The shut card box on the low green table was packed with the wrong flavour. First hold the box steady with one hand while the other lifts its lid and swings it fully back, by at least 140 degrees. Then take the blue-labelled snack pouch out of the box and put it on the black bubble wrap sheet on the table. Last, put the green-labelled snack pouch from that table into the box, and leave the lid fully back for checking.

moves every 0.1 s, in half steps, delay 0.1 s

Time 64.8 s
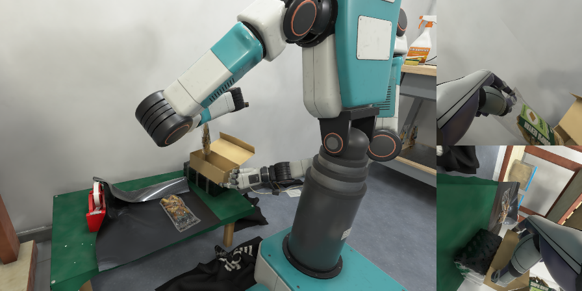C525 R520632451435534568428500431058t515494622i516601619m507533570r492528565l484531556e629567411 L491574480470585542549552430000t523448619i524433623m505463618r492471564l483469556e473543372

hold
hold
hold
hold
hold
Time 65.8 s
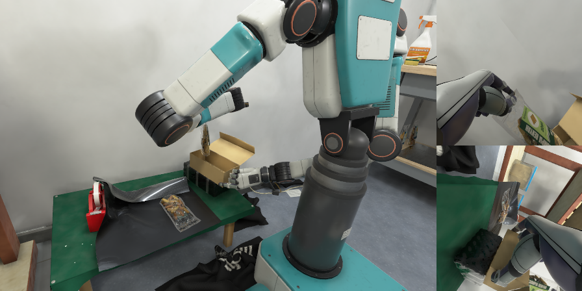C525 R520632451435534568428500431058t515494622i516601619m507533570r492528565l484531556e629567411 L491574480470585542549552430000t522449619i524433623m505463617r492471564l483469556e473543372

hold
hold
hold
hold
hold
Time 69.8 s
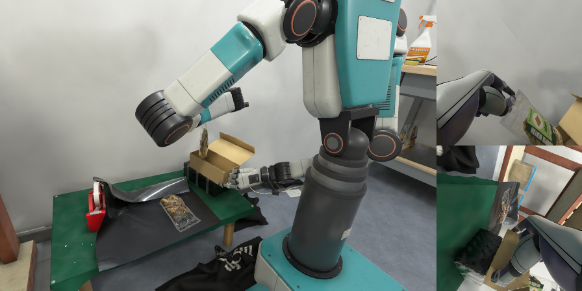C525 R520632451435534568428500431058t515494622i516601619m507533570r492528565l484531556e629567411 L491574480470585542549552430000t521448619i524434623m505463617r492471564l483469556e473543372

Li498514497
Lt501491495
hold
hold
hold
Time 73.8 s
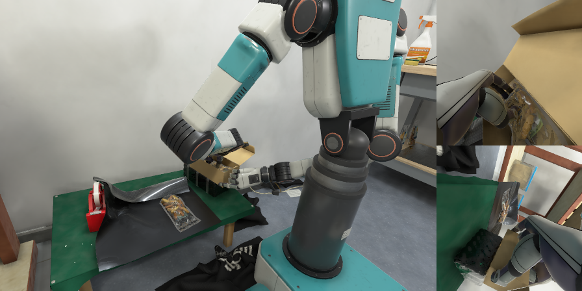C525 R520632451435534568428500430058t515494623i516601619m507533570r492528565l484531556e629567411 L501628471492599512558515420027t516468619i523424623m506430622r492472568l483470559e485555375

Lt501488497i500509499l500499499
Lt501489497i500508499r500500497
Lt501489497i500507499m499506499r500500497
Li500507499m499506499
Lt501490496i500507499m500506498r500499498l501500500
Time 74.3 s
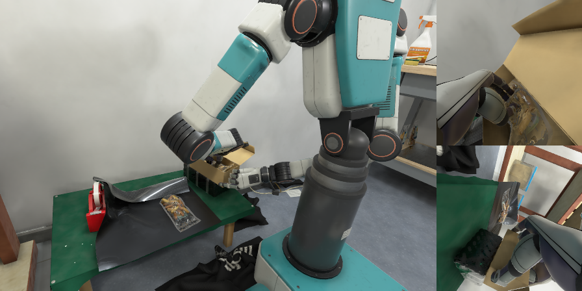C525 R520632451435534568428500431058t515494623i516601619m507533570r492528565l484531556e629567411 L501628471492599512558515420015t516463619i523430622m506436621r492472564l483469557e485555375

Lt501490496i499507499m500507498
Lt501489496i499506499
hold
Li500505499m500506498
Lt501490496i500506499
Lm500506498
Lt501490496
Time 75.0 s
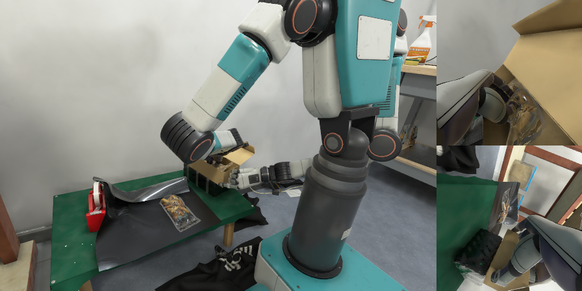C525 R520632451435534568428500430058t515494623i516601619m507533570r492528565l484531556e629567411 L501628471492599512558515420008t516460619i523435622m506440621r492471564l483469556e485555375

Lt501489496i500505499m499506498
hold
Li499506499m500507498
Lm500507498
Lt501489496
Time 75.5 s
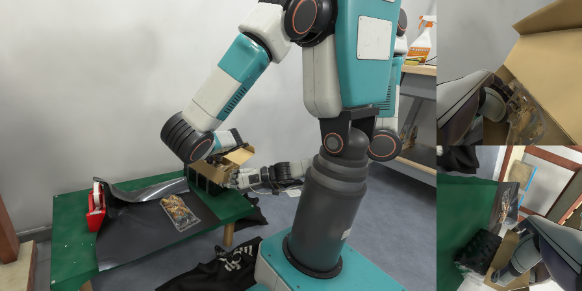C525 R520632451435534568428500431058t515494623i516601619m507533570r492528565l484531556e629567411 L501628471492599512558515420006t516459619i523436622m506440621r492471564l483469556e485555375

L500496500i500506499m499508498
L499482502m500508497
L496470502t501488495i500507499
L495464504m500509497
L493466505t501487495
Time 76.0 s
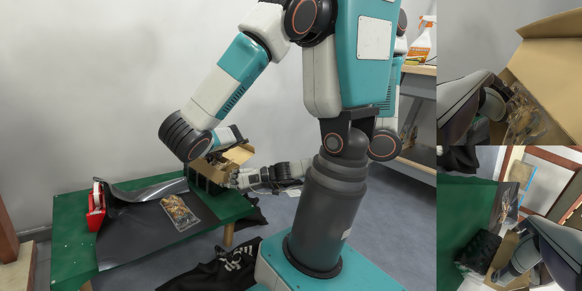C525 R520632451435534568428500431058t515494623i515601619m507533570r492528565l484531556e629567411 L501624471492599512558515420004t516458619i523438622m507441622r492471564l483469556e484554375

L489472512i499507498m499509496
L484482516m499510495
L478494518t501486494i499507498e487492515
L479506516m499510496
L488516509
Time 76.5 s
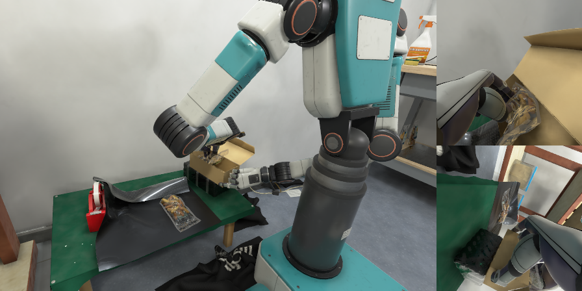C525 R520632451435534568428500431058t515494623i515601619m507533570r492528565l484531556e629567411 L496619475492599512558515420003t516458620i523439622m507441622r492471564l483469556e481552377

L495520504
L499522502
L500524500
L500522500
L499518502
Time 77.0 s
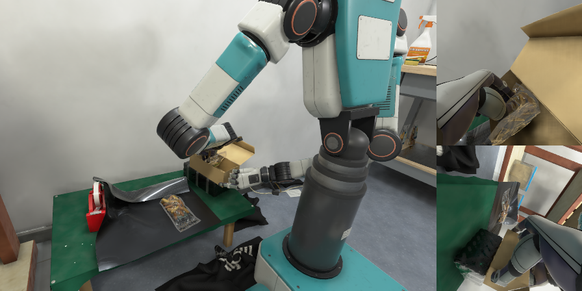C525 R520632451435534568428500431058t515494623i515601619m507533570r492528565l484531556e629567411 L495625476492599512558514420002t516458620i523439622m506441623r492471564l483469556e482554378

hold
hold
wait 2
Lt501492496i499502499m499505497r499500501l500500502
Lt500511501i500490501m500490500r499499507l501501505
Lt499528502i501479501m500478500l500499511
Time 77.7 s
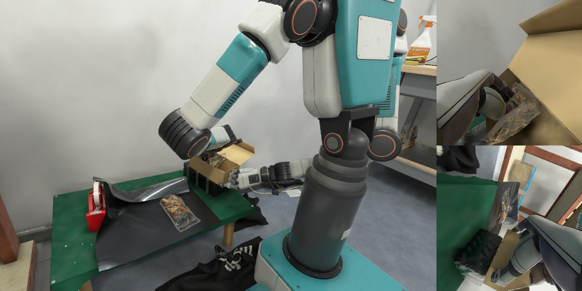C525 R520632451435534568428500431058t515494623i515601619m507533570r492528565l484531556e629567411 L495627476492599512558515420003t516458620i523438622m506441623r492471565l483469557e483554379

Lt499533503i501478501m500475501r499498511l499499512
Lt499530500i500485500m500481500
Lt500522499i500491500m500488500l500499505
Lt500517498i500494500r500499501
Lt500505500i500499500m500502500
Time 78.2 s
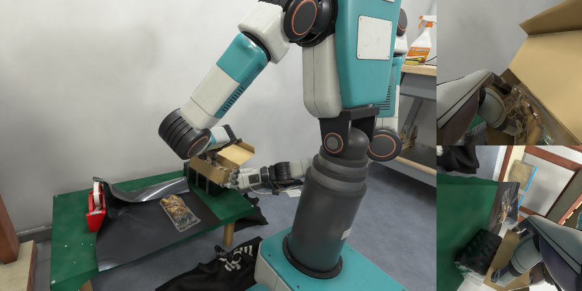C525 R520632451435534568428500431058t515494623i515601619m507533570r492528565l484531556e629567411 L495627476492599512558515420065t515493621i524414623m506413623r491469578l482468569e483554379

Lt500490500i500506500m500508499r500501497l501500499
Lt499502501i500500499m500502500r500501500l500499501
Lt499501501i500501500
L500500500t499500500i500499500r500500501
Lt500497500i500505500m500503500r500500499
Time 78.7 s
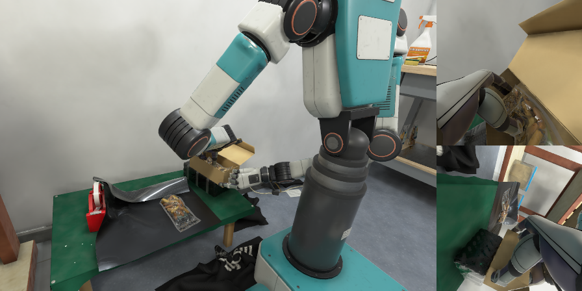C525 R520632451435534568428500431058t515494623i515601619m507533570r492528565l484531556e629567411 L495627476492599512558514420062t515493622i524415623m506416623r491469578l482468570e483554379

Lt500501500i500500499m500499500r500500499
Lt500499500i500499500
hold
hold
L501488498t499500500
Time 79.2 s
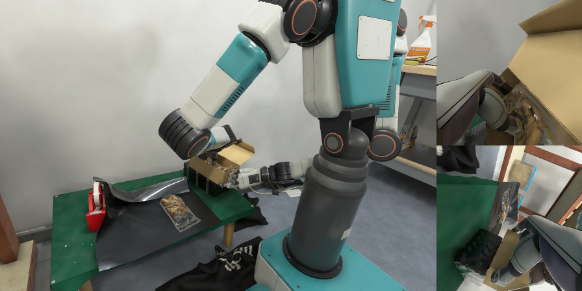C525 R520632451435534568428500431058t515494623i515601619m507533570r492528565l484531556e629567411 L495627476492599512558514420060t516490622i524415623m506415623r491469578l482468570e483554379

L501474498
L501468498
L501468498
L501468498e486488501
L503468499
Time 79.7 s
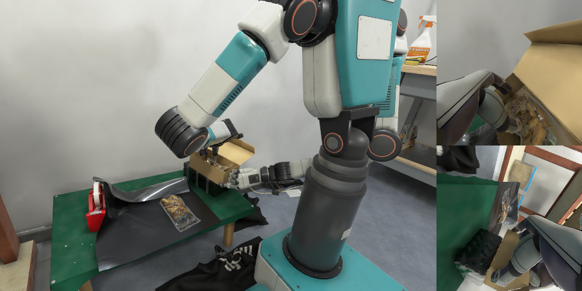C525 R520632451435534568428500431058t515494623i515601619m507533570r492528565l484531556e629567411 L496620476492599512558515420060t515490622i524415623m506415623r491469578l482468570e482553377

L503470499
L501474498
L501484498
hold
hold
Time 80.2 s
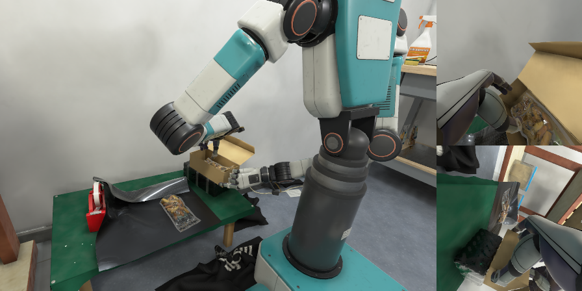C525 R520632451435534568428500431058t515494623i515601619m507533570r492528565l484531556e629567411 L496614475492599512558515420060t515490622i524415623m506415623r491469578l482468570e479551377

hold
hold
hold
Rt500515501
hold
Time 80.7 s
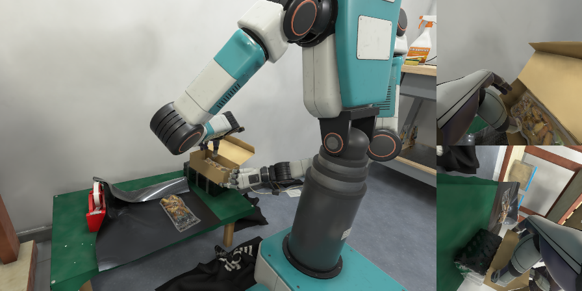C525 R520632451435534568428500431058t515494623i515601619m507533570r492528565l484531556e629567411 L496614475492599512558515420060t515490622i524415623m506415623r491469578l482468570e479551377

Rt500508501i500495501r500500499
Rt500501500i500499500r500500499l500500501
Rt500499500i500501500r499500500l499500500
Rr499500500l501500500
Rt500500501r500500499l501500500
Ri500501500r501500500l501500500
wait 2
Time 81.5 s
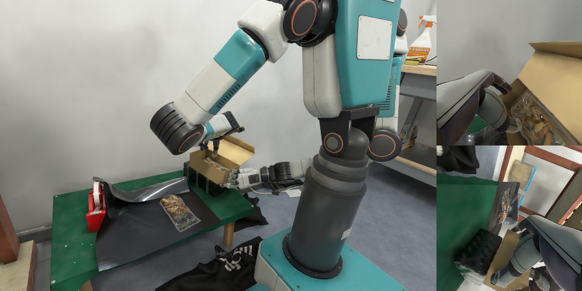C525 R520632451435534568428500431061t514492623i515603619m507533570r493528565l483531556e629567411 L496614475492599512558515420060t515490622i524415623m506415623r491469578l482468570e479551377

hold
Rt501501500
Rt501498499i503503499
Rt501497499i503502500
Ri503502499
Rt500497499i503502499
Ri503502499
Rt500498499i503502499
Ri502502499
Ri501504499
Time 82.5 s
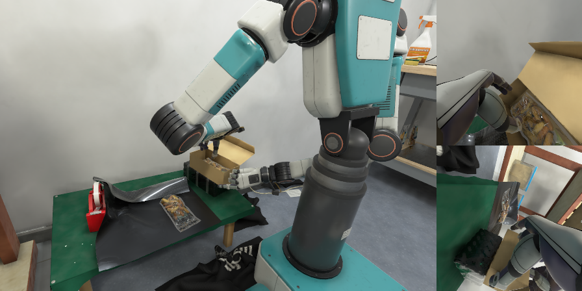C525 R520632451435534568428500431067t515488621i521607617m507533570r493528565l484531556e629567411 L496614475492599512558515420060t515490622i524415623m506415623r491469578l482468570e479551377

Ri501505498
Ri500505498
hold
Ri500502499
Ri500502499
R503500499 L500496500
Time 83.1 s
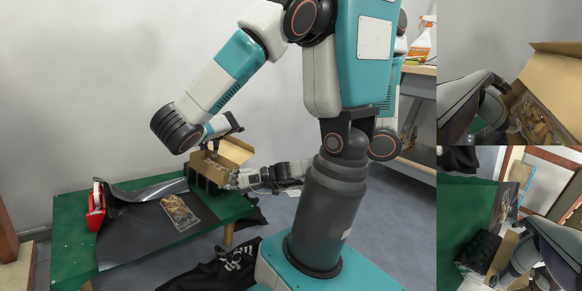C525 R520632451435534568428500431071t515487621i522614614m507533570r493528565l484531556e629567411 L496614475492599512558515420060t515490622i524415623m506415623r491469578l482468570e479551377

R510500490i500502499 L499478497502500504500
R521498480i500502499 L498458492509500508500
R525498475e526492487 L494442478516504512500
R527498476e531492494 L488434468520508514500
R540492474e540486490 L480440459523514513500
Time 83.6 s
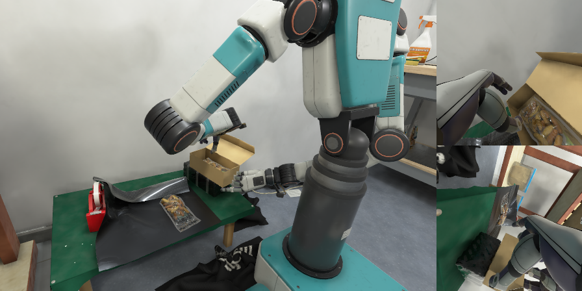C525 R525632447435534568428500431073t515487621i522617613m507533570r493528565l484531556e632566409 L495604472485597521555525421060t515490622i524415623m506415623r491469578l482468570e477548372

R550484476498502499500e554482489 L475452451523520513500
R564476488496506495500e570478494 L474460449521522512500
R568470502494508494500 L476464452519522511500
R553472507494508494500 L482472462514518508500
R535482508496508495500 L489482475509512505500
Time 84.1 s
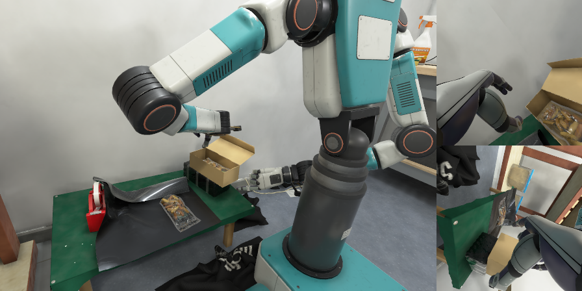C525 R540627444439539569425500434073t515487621i522617613m507533570r493528565l484531556e649560407 L488591460481589542536546419060t515490622i524415623m506415623r491469578l482468570e469529355

R518490505 L493492487505504503500
R506496501
R500500500500500500500 L498500499500500500500
R500500500
hold
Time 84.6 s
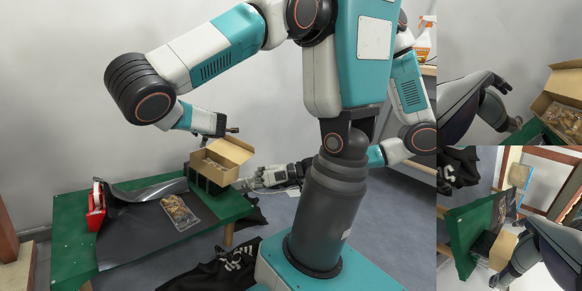C525 R544625445441541570423500436073t515487621i522617613m507533570r493528565l484531556e654558408 L487590458481587546533549419060t515490622i524415623m506415623r491469578l482468570e467524352

hold
hold
hold
hold
hold
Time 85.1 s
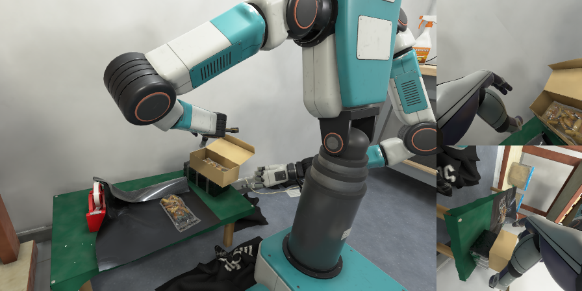C525 R544625445441541570423500436073t515487621i522617613m507533570r493528565l484531556e654558408 L487590458481587546533549419060t515490622i524415623m506415623r491469578l482468570e467524352

hold
hold
